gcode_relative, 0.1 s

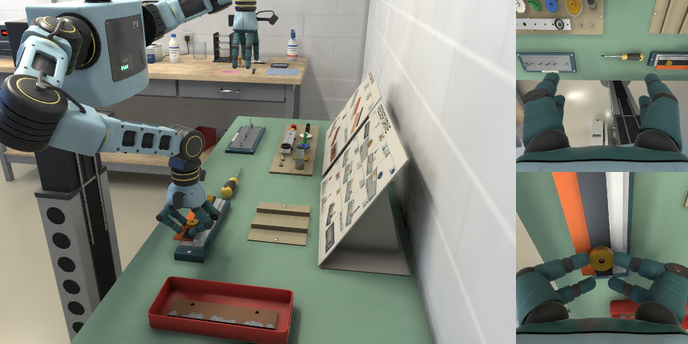R 339 -252 42, 0 0 -100, 99 -10 0, 23, tips 19 -20 109, 19 19 109, -19 15 107, -19 -16 107. L 381 199 355, 0 0 -100, 0 -100 0, 112, tips 19 66 131, 19 -66 131, -19 -66 131, -19 66 131. Base. Camera 638 -1050 577, -16 90 -41, 98 18 0

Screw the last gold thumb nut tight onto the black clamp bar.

T1 G91 G1 X-2.7 Y2.5 Z0.3 A0.0 B0.0 C-13.3 S8.1
